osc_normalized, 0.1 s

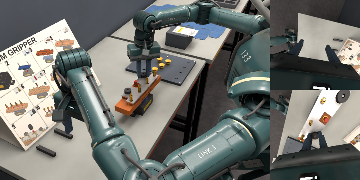R 468 -58 100, 0 0 -100, 74 68 0, 23. L 435 362 171, 1 2 -100, 100 -2 1, 76. Base. Camera 76 758 699, 37 -71 -60, -89 -46 0

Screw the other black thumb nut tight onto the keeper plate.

[-0.003, 0.005, 0.000, 0.000, 0.001, -0.348, 0.66, 0.000, 0.000, 0.000, 0.000, 0.000, 0.000, -0.38, 0.000, 0.000, 0.000]
